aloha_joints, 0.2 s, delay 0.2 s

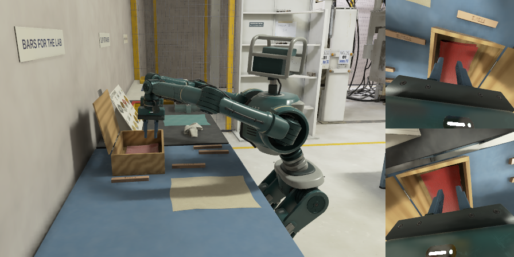R joints 104 34 -86 71 -86 101 -53, 566 -225 158, 7 0 -100, -100 0 -7, 30. L joints 114 4 -107 55 -65 89 -41, 561 16 158, 7 0 -100, 100 1 7, 31. Torso joints 248. Base. Camera 502 1343 563, -9 -96 -28, -100 9 0
[1.990, 0.065, -1.859, 0.968, -1.133, 1.559, -0.710, 0.28, 1.807, 0.595, -1.501, 1.235, -1.498, 1.770, -0.923, 0.28, 0.248, 0.000, 0.000, 0.000]

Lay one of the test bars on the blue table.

[1.975, 0.111, -1.876, 0.968, -1.119, 1.546, -0.569, 0.35, 1.807, 0.595, -1.501, 1.236, -1.498, 1.770, -0.923, 0.28, 0.248, 0.000, 0.000, 0.000]
